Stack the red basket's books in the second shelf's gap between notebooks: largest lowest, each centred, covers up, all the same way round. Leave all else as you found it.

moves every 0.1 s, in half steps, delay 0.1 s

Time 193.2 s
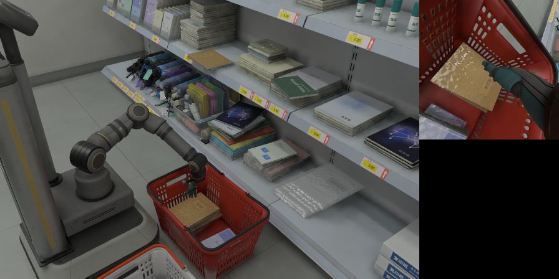C534 R487792567526590464457544579010t558573573i524593600m505599606e425698588

R450530563491470506500e459518531
R446544570496480507500e460522529
R448552566501490506500e465526525
R458554554504496505500e481522514
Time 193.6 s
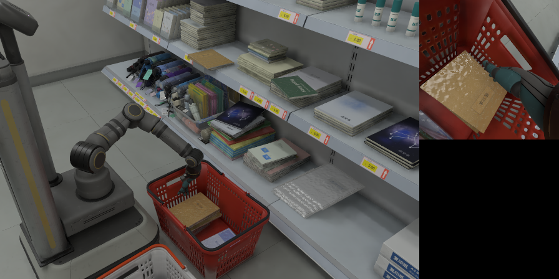C534 R479798577528589465445545570010t558573573i524593600m505599606e419701592

R471556534507500504500e500526504
R484548518507500504500e511524498
R494532506e512518496
Re509510497
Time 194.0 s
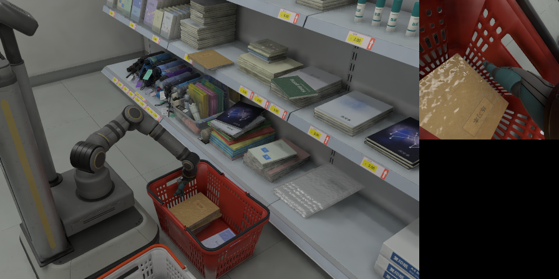C534 R475806582526591468444542571010t558573573i524593600m505599606e419705593

hold
hold
R500500500
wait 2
R500500500
R500504500
R500508500
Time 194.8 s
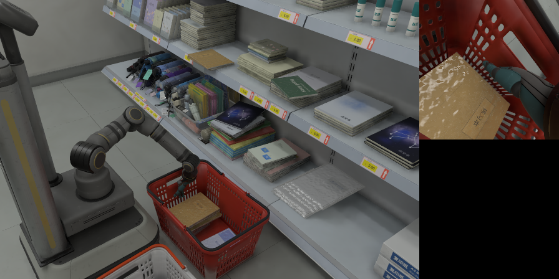C534 R475806582526591468444541572010t558573573i524593600m505599606e420705592

R500512500
R500514500498500499500
R500516500
R499516502497500498500
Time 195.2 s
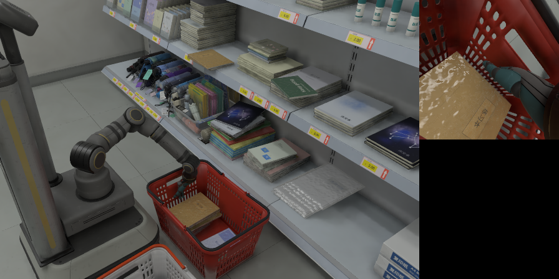C534 R475808582526591468444541571010t558573573i524593600m505599606e420707592

R499516502495500497500
R499514502494500494500
R499514502494500494500
R500514500493500493500
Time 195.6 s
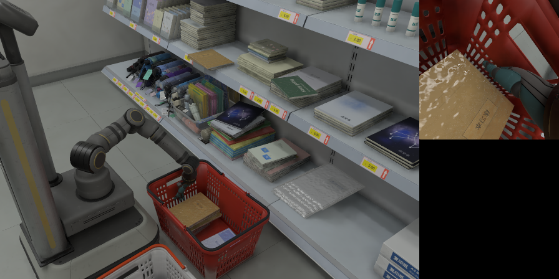C534 R475811582528589465445545570010t558573573i524593600m505599606e419708593

R502512497492500495500
R504510493492500495500
R506508490492500495500
R509508489492500495500
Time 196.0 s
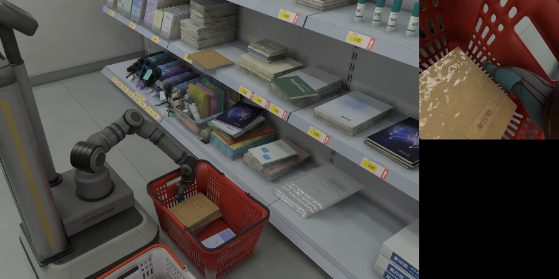C534 R476813581531587461446549568010t558573573i524593600m505599606e418710594

R507506493493500493500
R503506499494500494500
R497508505496500495500
R492508509495500497500i500499501
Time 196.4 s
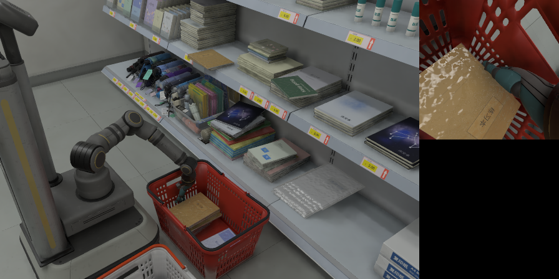C534 R476814580534584458448554566011t558573573i525594599m505599606e417711594

R492510509495500497500
R497510505495500497500
R500512500495500497500
R502512497495500497500
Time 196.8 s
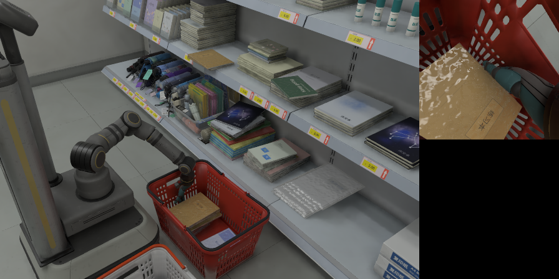C534 R476815581535583456449556565010t558573573i524594600m505599606e415713595

R504508493496500495500
R506502490
R510500488497500498500
R510500488497500498500
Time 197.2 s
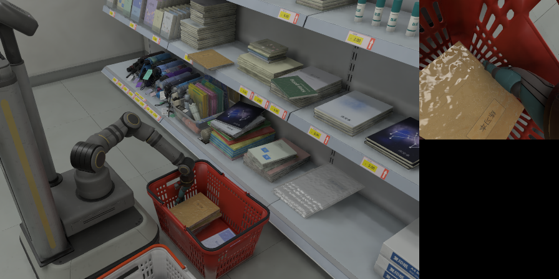C534 R476816580537581454450559564010t558574573i524594600m505599606e415714595

R510500488497500498500
R510498488497500498500
R511498486497500498500
R511498486497500498500i500498501
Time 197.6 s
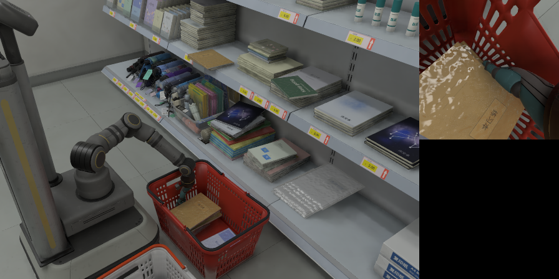C534 R478816578537580453451560563011t558574573i525595599m505600606e415714595

R506500490i500497501
R501500498
R497502505i500496501
R494502510
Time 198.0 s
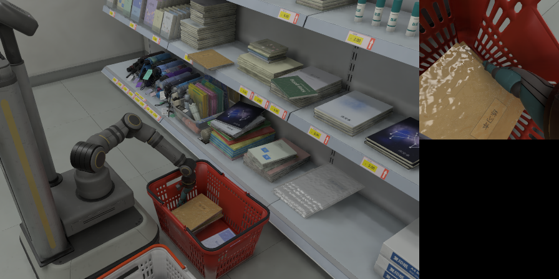C534 R479816577538579452451561562011t558574573i525595599m505600606e415715595

R491502511
R491504511502498501500i500498501
R491506511i500501500
R495510508
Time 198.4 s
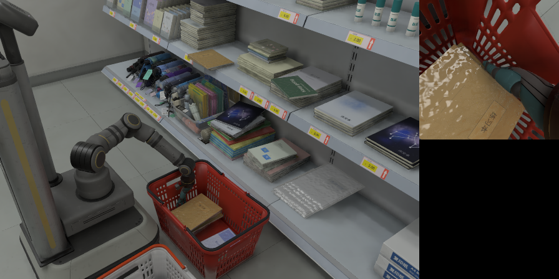C534 R477817579538579452451561562010t558574573i525592600m505599606e415715595

R495512508500500500500
R496512507
R495514504499500497500
R496514502
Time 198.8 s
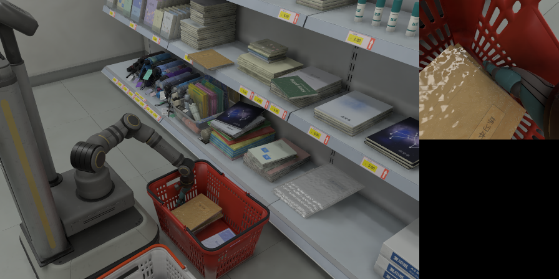C534 R476819580538579452451561562010t558574573i525593600m505599606e414716595

R498514499500500496500e492512502
R499514497500500496500
R499516497502500494500
R499516497500500493500
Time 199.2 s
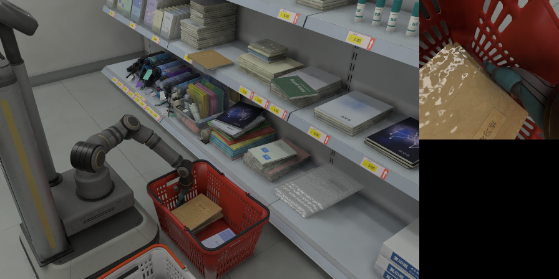C534 R476821580540578452452562562010t558574573i525593600m505599606e413718595

R497516498501500491500
R498514496501502491500
R498516496503502492500
R500516496504500491500
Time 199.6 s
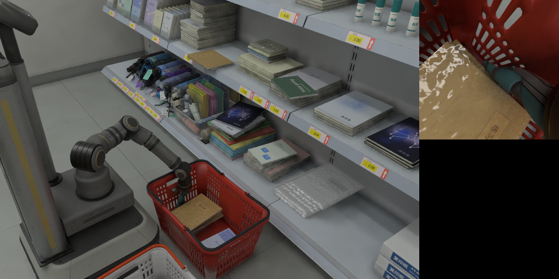C534 R476824580543577452456564563010t558574573i525593600m505599606e412719596

R499516494502500489500
R499516494502500489500
R499514494502500489500
R499516494502500489500
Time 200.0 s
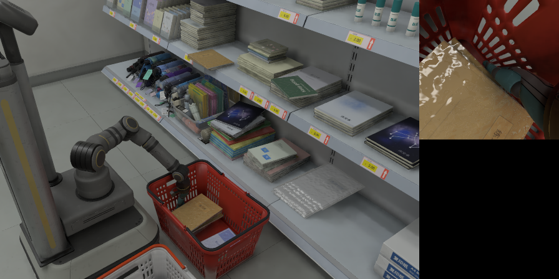C534 R476826579547575453459565564010t557574573i525593600m505599606e411719596

R499516494502500489500
R499516494501500491500
R499516494501500491500
R500510496502500494500t501500500
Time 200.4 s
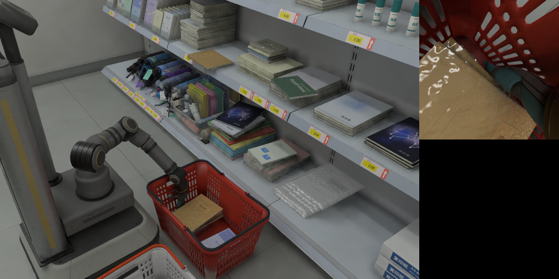C534 R476828578551572454463567564010t557574573i525593600m505599606e410721596

R499506497
hold
Rt499501500
Rt498501499
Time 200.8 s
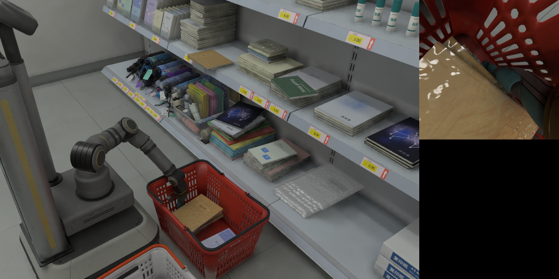C534 R476829578552572454464567565009t557575572i525593600m505599606e410721596

Rt497502499
Rt499500500
Rt502498501
R503498495497500498500t503497501
R508498488493502493500
R514496483489502491500
R517496478488502490500
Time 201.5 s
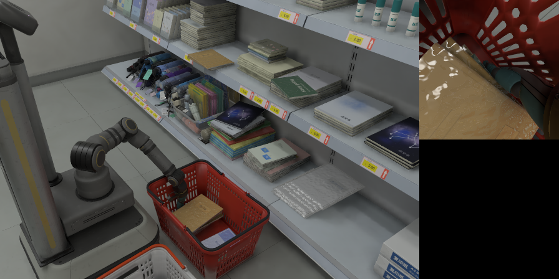C534 R476829577553570452466569563010t558573573i525593600m505599606e409721596

R521496475488502490500
R520498477489502491500
R520498477489502491500
R518498476489502491500
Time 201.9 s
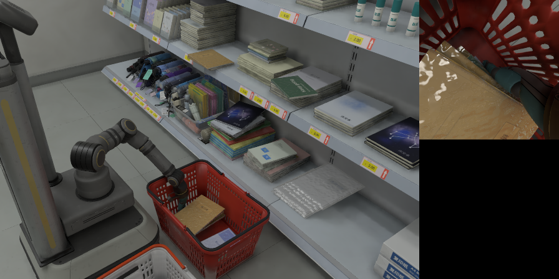C534 R479828574556563447471575559011t559573572i525594600m505601605e409723596

R519496474488502492500t500499502
R520496472488502492500
R517498478490502494500t499500501m500496502
hold
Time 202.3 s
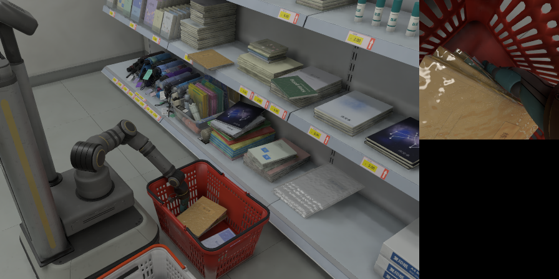C534 R481828570558559443474579555013t559573574i525594600m505603604e409725596

R508490495496500502500t499501499m500494503
R504474505498500511500
R503450509498500518500i499498501m500493503
R502428511500500522500m500492503
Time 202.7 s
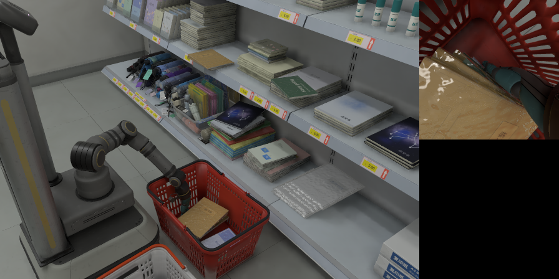C534 R482826570557559443472580554012t558574573i525595599m505602605e409723596

R505406508505500525500e508438505
R507388504510500528500i500497501
R509374497515500529500i500499500
R514366490518498531500m500502499
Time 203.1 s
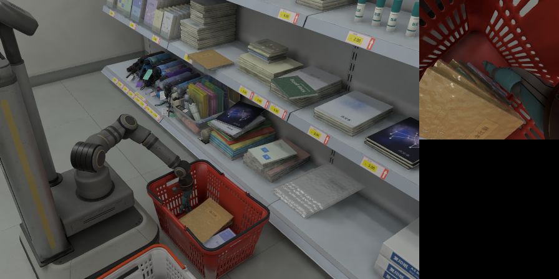C534 R483809572548569445460572557008t558574573i524592600m505595608e411712596

R521368478521498530500i500501500m500504498
R531378463523500527500
R535396456524500522500
R534416455521500518500
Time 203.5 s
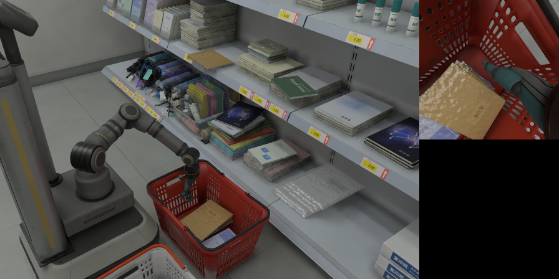C534 R486792568538580454451560563010t558574573i524593600m505599606e419699591

R527440465515500514500
R517466478509500508500
hold
hold
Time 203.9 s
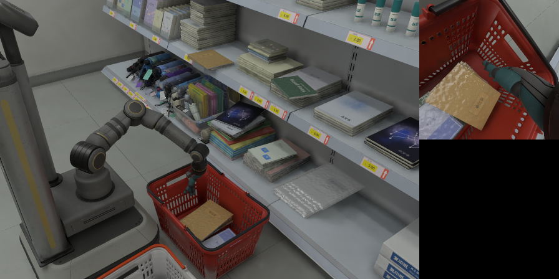C534 R490783563532586461446550568010t558574573i524593600m505599606e425695587

hold
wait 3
R499500502
R499502502
hold
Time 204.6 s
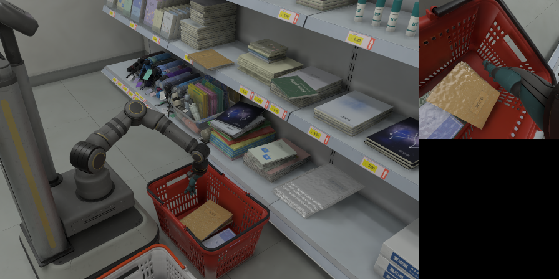C534 R490783563532586461446550568010t558574573i524593600m505599606e425695587

R499500502
hold
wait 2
R500506500507518497500i501505498m500506498
R501514498510536495500i502515492m500516492
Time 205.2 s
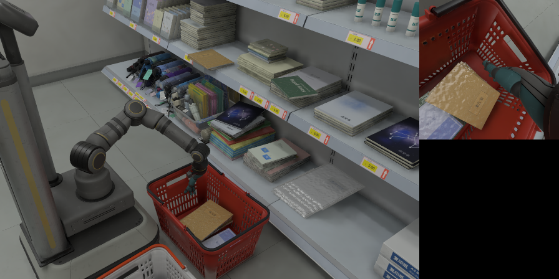C534 R490783564531586461447550568010t558574573i524593600m505600606e425695587

R502516494515552491500i503519489m500520488
R503512488518560487500i503518486m500520485e506494494
R503500473520564487500i502515486m500517484
R503488459520566487500i501510489m500512488
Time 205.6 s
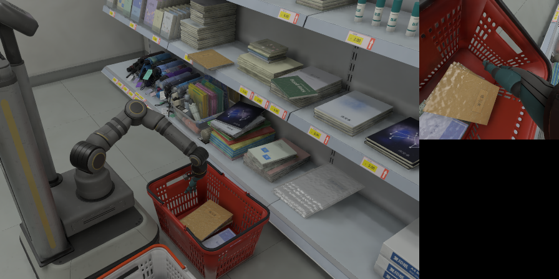C534 R490785563525588460470546583033t558574573i528615587m505623592e426693586

R503472443520568487500
R502462430519568489500
R502450418519568489500
R502444411519566489500
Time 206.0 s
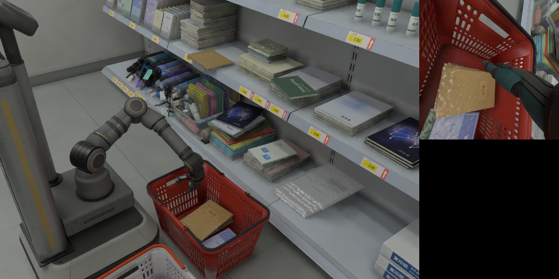C534 R490781554517591462506537593041t558574573i528621580m505632582e427687582

R502442408519566489500e511462469
R501442410518562487500
R501448420516556489500
R502458435513546491500
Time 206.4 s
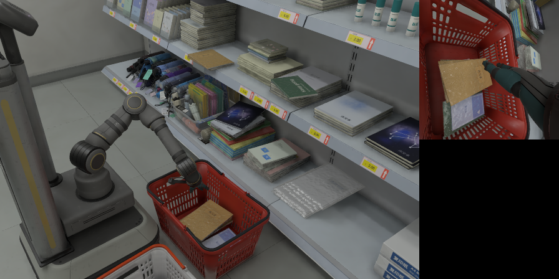C534 R490772540510594467540526588040t558574573i528621580m505632582e429681577

R502472456509530494500
hold
hold
hold
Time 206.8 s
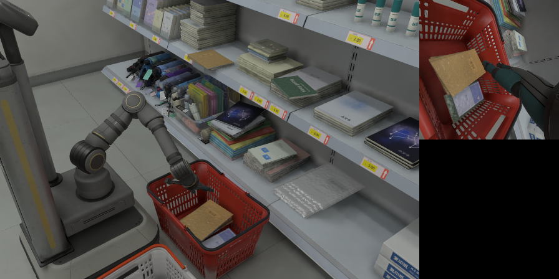C534 R490768533508595471555520581040t558574573i528621580m505632582e429679575

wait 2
Rt504492505i498498503m499494507
Rt502468520i492488513m498460524
Rt483441531i487477519m499422512
Rt456429525i488472519m501418477
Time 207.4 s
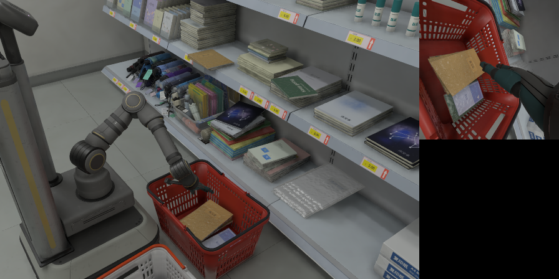C534 R490768533508595471555520581042t559545592i520610592m503589606e429679575

Rt459447512m502447460
Rt469469500i497489505
Rm501496490
Rt493494498m500499494
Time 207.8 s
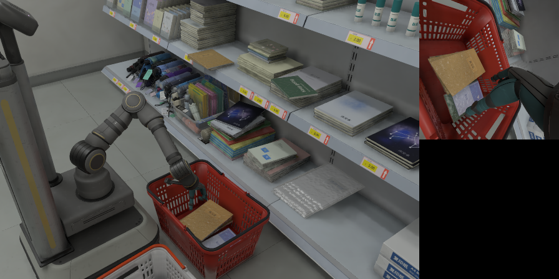C534 R490768533508595471555520581058t518493605i513590603m505537567e429679575

R502502501500502500500
R508518505503506499500
R521538511505510496500
R534562517509514494500
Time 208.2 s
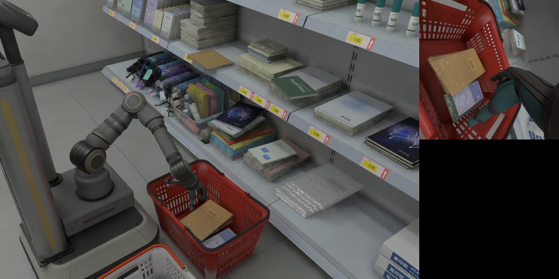C534 R491770534508595471557519580061t513489603i513590604m505536563e430680574

R545582522513518491500
R554598527515522488500e543564492
R559606531515526488500e543576492
R559608531516526486500e540582493
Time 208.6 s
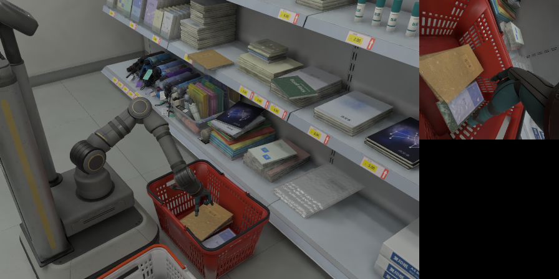C534 R498782537510597476565512575061t513489603i513589604m505536563e437689573

R555602528516526489500
R549590524514522490500
R539574520513518491500
R526550515
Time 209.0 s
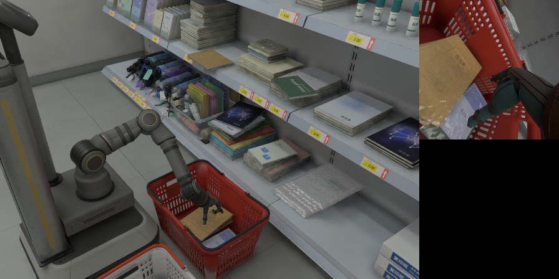C534 R507798542512598483575503566061t513489603i513589604m505536563e442700571

hold
hold
hold
hold
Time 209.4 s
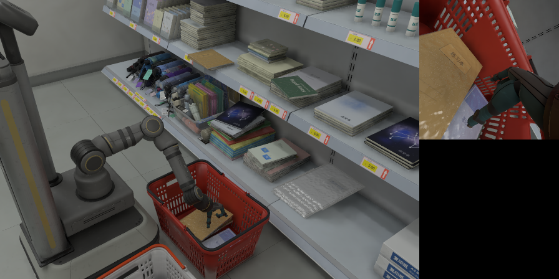C534 R509803543514598485577499564061t513489603i513589604m505536563e443703570

hold
hold
hold
R500498500
hold
R501498498
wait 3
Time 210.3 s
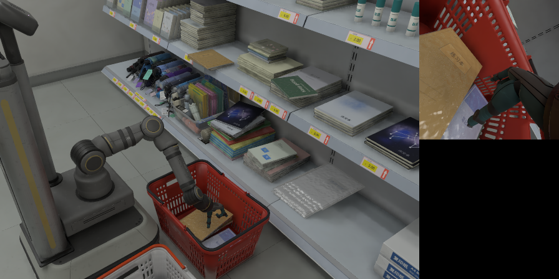C534 R509802543514598485577499564061t513489603i513589604m505536563e443703570

R501518498
R505538496
R506556494
R507564493e512556489
R503558495
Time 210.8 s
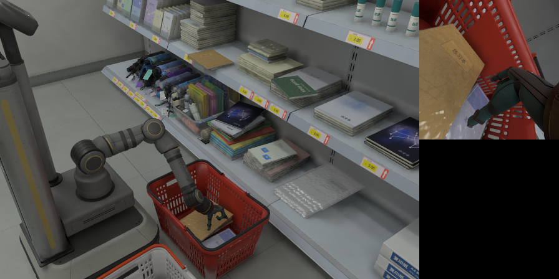C534 R510809542513598485577499564061t513489603i513589604m505536563e445708568

R500550500
R492532509
R485516516
R479506525
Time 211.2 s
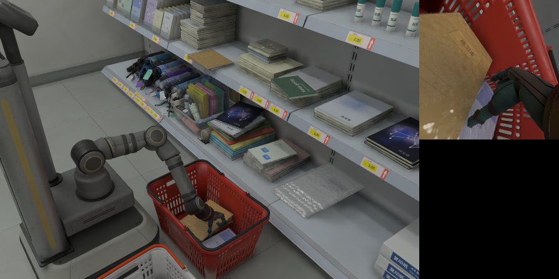C534 R509816543514598485577499564061t512489603i513589604m505536563e445713568

R478502531
R477500533
R477500533
R475500532
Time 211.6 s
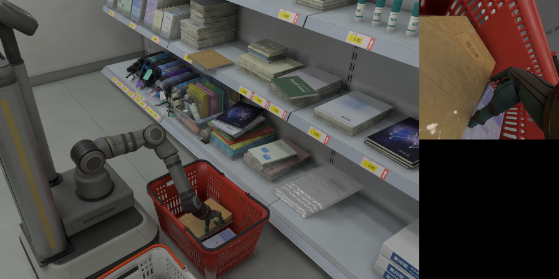C534 R506816547514598485577499564061t512489603i513589604m505536563e443712572

R477496528
R484484521
R492470509t502501500
R499460502t501500500
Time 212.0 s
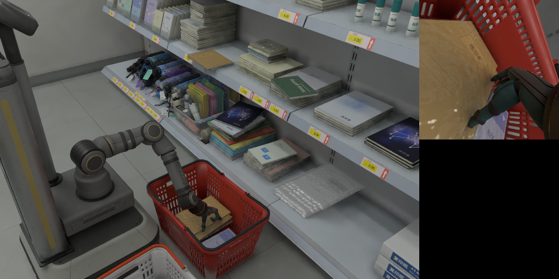C534 R503815551514598485577499564061t512489603i513589604m505536563e441709574

R501458498e489468510
R502468497
hold
hold
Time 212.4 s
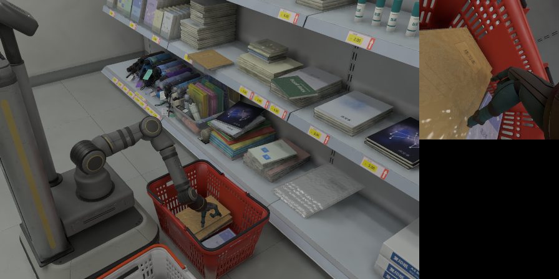C534 R503809551514598485577499564061t513489603i513589604m505536563e440705575

hold
R500498500
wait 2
Ri501500500m500500503
Ri502500500m499504518
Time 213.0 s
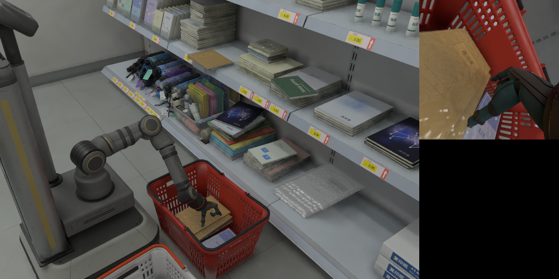C534 R503808551514598485577499564061t513489603i513589604m505536563e440705575

Ri504500500m498523536
Ri504501500m499544537
Ri502502499m499544522
Ri501503499m500532506
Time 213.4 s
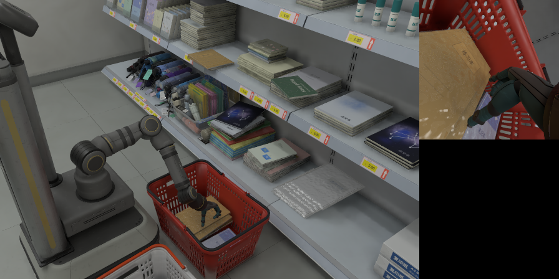C534 R503808551514598485577499564075t513489603i517587605m504566603e440705575

Rm500516500
hold
hold
hold
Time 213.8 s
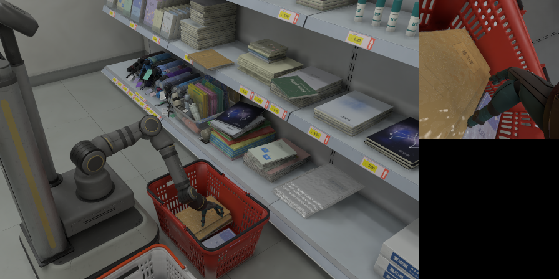C534 R503808551514598485577499564081t513489603i517588605m503589605e440705575

R488496516495478504500t500510502i500495501m500495500
R477492533490454508500t500516502i500489501m500489500
R466490545485434512500t499516501i500489500m500488500
R461488549482426513500t499511500m500488500e486498517
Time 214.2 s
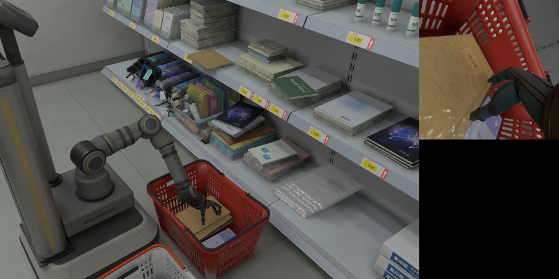C534 R500807556514598483560506580060t513505605i517576606m504578605e439704576

R460488551484422514500t500503499i500493499m500489500e480498523
R459488552484422514500t500504500i500496500m500495500
R459488552483422515500t500503500i500495500m500496500
R459488550483422515500t500505500i500499500m500499500
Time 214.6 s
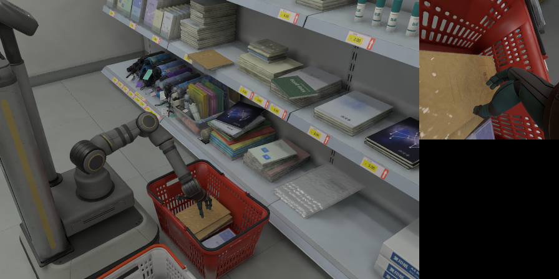C534 R494806563515597480526516595050t513509605i517571605m504571605e436704580

R460488551483422515500t501511499i500494500m500497500
R459488550481422514500t500502500i500498500m500499500
R460488551481422514500t500497500m500499500e470508528
R459488552484422514500e470512528
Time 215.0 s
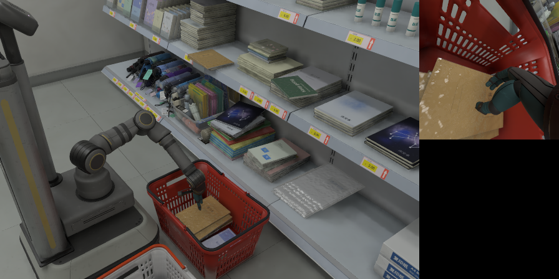C534 R488804571516596477483526595043t513513604i517568605m504569605e432704584

R459488550483422515500e467516529
R461488546484426514500
R471490534488446511500
hold
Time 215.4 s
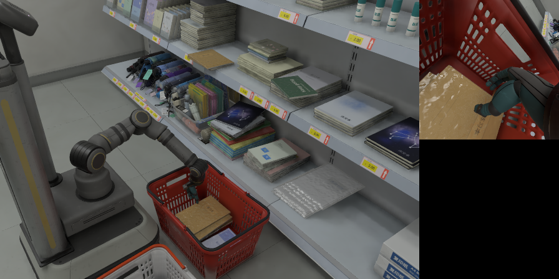C534 R481802578519595476443531576046t513510604i517568605m504569605e427706588

hold
hold
hold
hold
R506520502500498500500
